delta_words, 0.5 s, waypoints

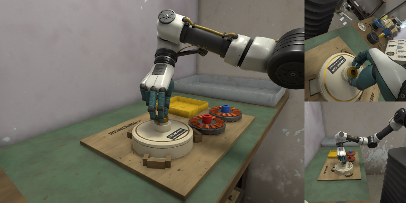R 23 189 507, -1 100 0, -41 0 -91, 33, tips 14 22 124, 23 71 125, 5 68 124, -10 43 56, -22 42 51. Base. Camera 295, -1 29 96, 100 3 0

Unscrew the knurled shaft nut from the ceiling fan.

R right 2 down 1 near 1 cw 50 tipright 1 open 7t501497500i500503500m501505501r500496507l501497506 B500500500
